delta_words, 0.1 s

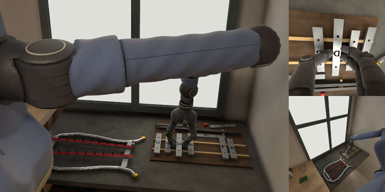R 170 792 1250, -9 100 1, -99 -9 11, 19, tips 0 -21 176, 15 20 178, -15 20 178. Base. Camera 827, 1 41 91, 100 -2 0

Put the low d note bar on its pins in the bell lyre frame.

R left 5 up 22 close 15t500521491i500482493m500482493 B500500500
